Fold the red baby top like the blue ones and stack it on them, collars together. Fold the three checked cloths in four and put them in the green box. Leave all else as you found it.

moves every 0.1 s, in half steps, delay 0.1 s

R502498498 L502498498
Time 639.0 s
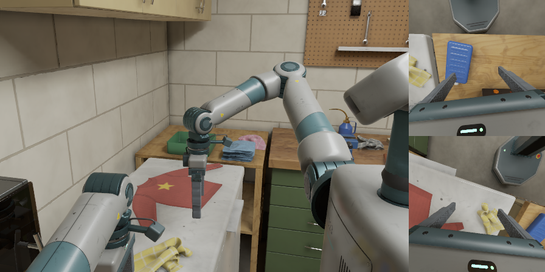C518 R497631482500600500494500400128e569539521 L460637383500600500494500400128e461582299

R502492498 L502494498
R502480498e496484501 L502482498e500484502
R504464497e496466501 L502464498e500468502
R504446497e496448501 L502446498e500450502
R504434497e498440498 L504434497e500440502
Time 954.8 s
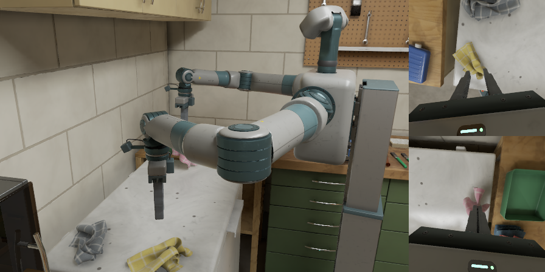C518 R477620646497600502531499595002e555563681 L469630468500600500490500599039e521556401

hold
hold
hold
hold
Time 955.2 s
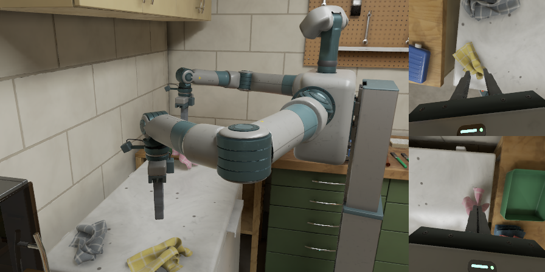C518 R477620646497600502531499595002e555563681 L469630468500600500490500599039e521556401

hold
hold
hold
hold
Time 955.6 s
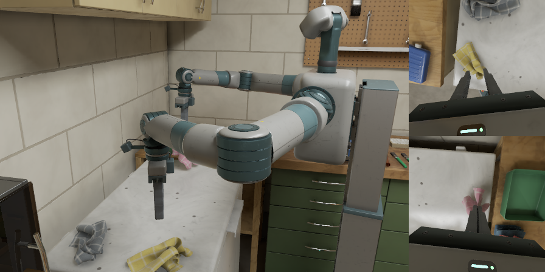C518 R477620646497600502531499595002e555563681 L469630468500600500490500599039e521556401

hold
hold
hold
hold
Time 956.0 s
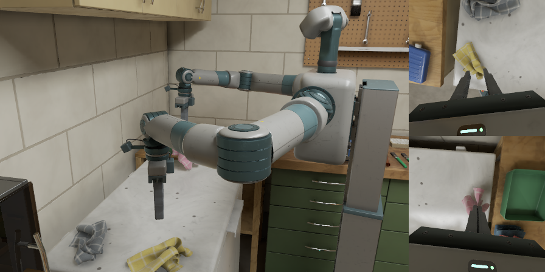C518 R477620646497600502531499595002e555563681 L469630468500600500490500599039e521556401

hold
hold
hold
hold
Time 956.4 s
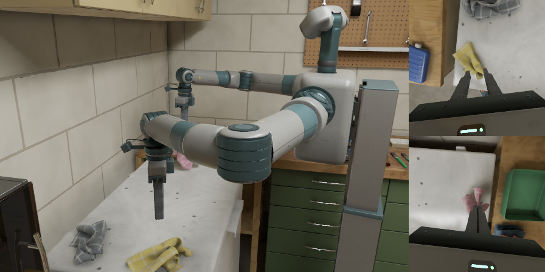C518 R477620646497600502531499595002e555563681 L469630468500600500490500599039e521556401

hold
hold
hold
hold
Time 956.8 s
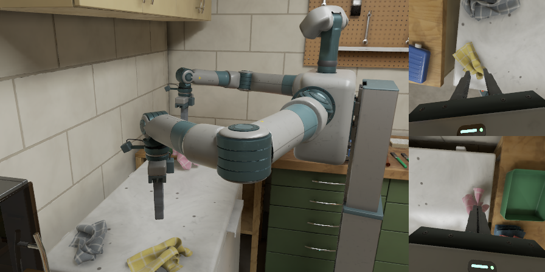C518 R477620646497600502531499595002e555563681 L469630468500600500490500599039e521556401

hold
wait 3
R504492497500496502500 L501494506502504502500
R503486493500492502500 L498490512505508505500
R502476489500486502500 L495486521509514509500
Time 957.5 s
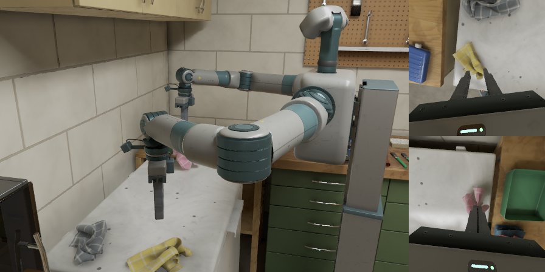C518 R477620645497600502530499595002e555563681 L469630468500600500490500600039e521556401

R501470484500480500500 L494484529512520510500
R503464479500476500500 L491480536516526512500
R503460477502474500500 L490478540516528514500
R503460477502472502500 L488476542519530515500
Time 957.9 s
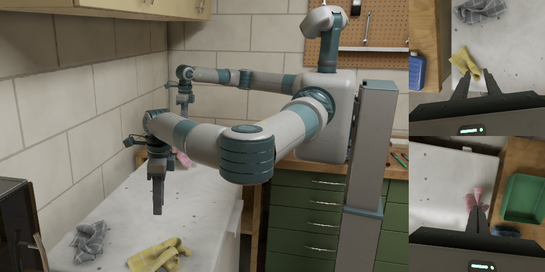C518 R477616643497600501521499598002e554561680 L468628472495600507501493600039e523557400

R503458477502472502500 L489476544519530515500
R502458475502472500500 L491478546521530515500
R502458475502472500500 L493478548521530515500
R500462476502472500500 L493478548521530515500
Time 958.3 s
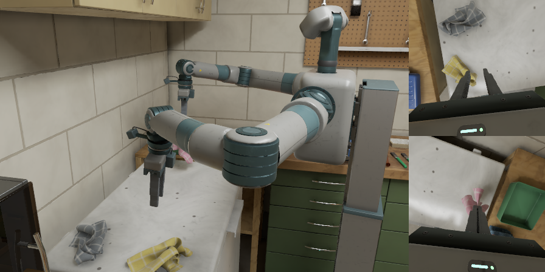C518 R477609639496600502504498600002e553557679 L465624480489598519519484597039e524557399

R500462476500472502500 L493476548519530515497
R502462475500472502500 L493476548519530515500
R502462475500470500500 L494476550519530517500
R502464475502470500500e490468485 L496478549521530517500
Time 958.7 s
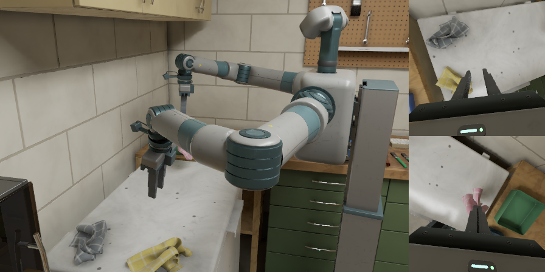C518 R476603634495600502488497599002e551554677 L464621487485594532537475589036e525558398

R502464475502472500500e492456485 L498478551521530515500
R502466475502472502500e492456485 L498478551519530515500
R503466477502472502500 L500478551519530515500
R503468477502472502500 L500478553519530515500
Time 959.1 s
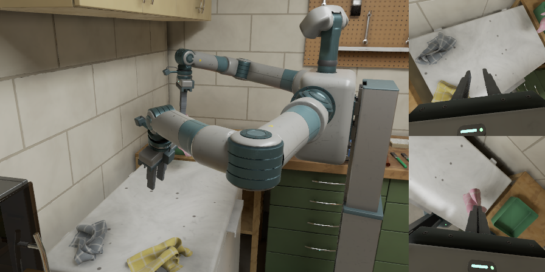C518 R476597630494600503471496596002e549547675 L463617496484588545555470578036e526558398

R503468477502472500500 L502478552521530515500
R502470475500472500500 L504478554521532515500
R502470475500472500500 L504478554521530517500
R502472475500470500500e491472483 L506478554521526517500
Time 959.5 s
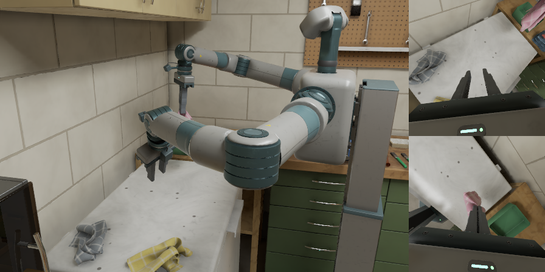C518 R476592626494600503456495589002e548544672 L463614505486581557570468563036e525558399

R503472477502468500500e493460481 L507478556523520519497
R503472477502468498500e493466481 L509478555525518518500
R502472475500468498500e489476480 L507480556525516518500
R502474475500470498500 L509480557525516518500
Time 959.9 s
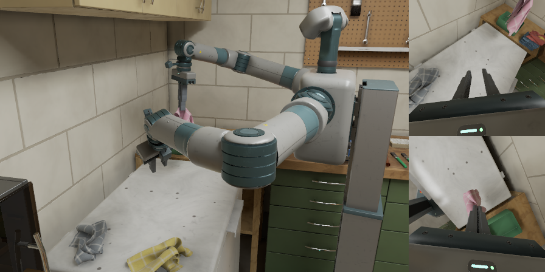C518 R476588622494600503440494580002e547538670 L463611514487571569582469549033e523558399

R501474478500468498500 L507480560525516518500
R503476477500468498500 L510480561527516518500
R503476477500468498500 L510480561527516518500
R502476475500468498500e488480478 L510478561527516518500e473494520
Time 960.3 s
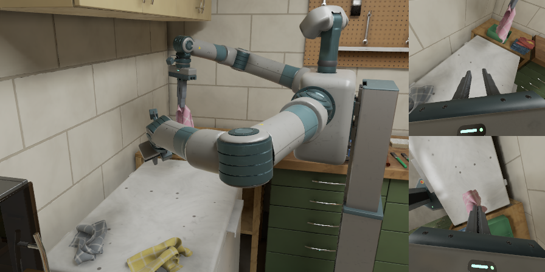C518 R475584618495600501426495567002e545536667 L464608524487559580589471536033e522558400

R502476475500468498500e492466475 L510478561525516518500
R502476475500468498500e492466475 L510478563525516518500
R503476477500468498500 L510480563525516518500
R503478477500470498500 L512480565525516518500
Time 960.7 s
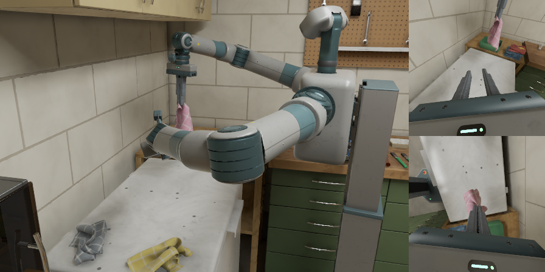C518 R475580613496600500415496552002e544531664 L465605534490545589594476523033e517558403

R503480477500468498500 L510482565525516518497
R502482475502468498500 L513482567525516518500
R502480475502468498500e490480473 L513480567527516518500
R503480477500468498500e494470475 L517480568527516518500
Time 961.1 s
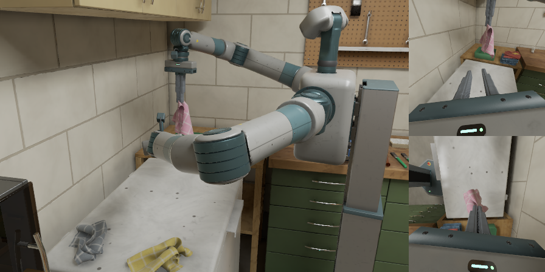C518 R475577609497600500407498536002e542529660 L466602545495531595598484511030e511561408

R503480477500470498500 L517480566527516518500
R503484479500470498500 L516482564525514518500
R503486481500474498500 L516482560523514517500
R502488486500478498500 L512486549518510513500
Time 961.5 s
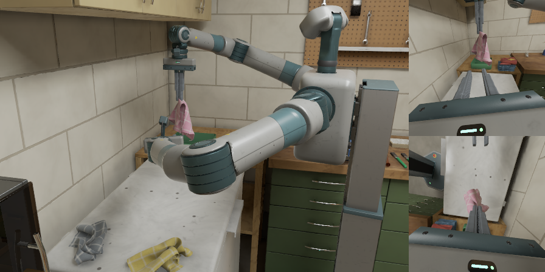C518 R475574605499600500402499518002e542525656 L469599556502516599600493499030e504570415

R502490488500484500500 L510488537514508510500
R503494491500490500500 L509492521
hold
hold
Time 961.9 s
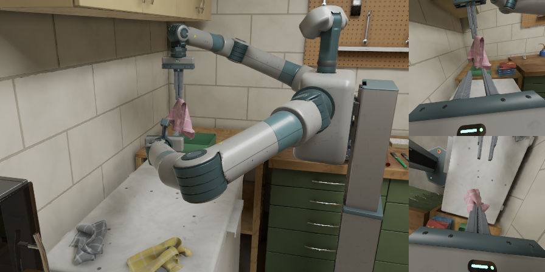C518 R474572603499600500400500507002e540524654 L470597563506507600600500494030e501577419

hold
hold
hold
R504498501 L502498502
hold
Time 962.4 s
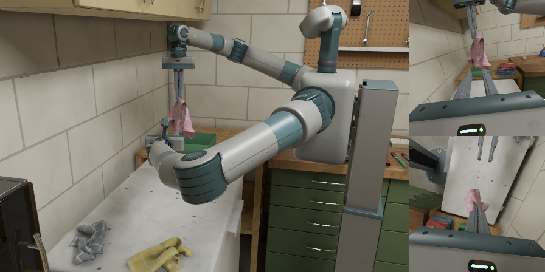C518 R474572602500600500400500507002e540524654 L470597563506507600600500494030e501577420

hold
hold
hold
hold
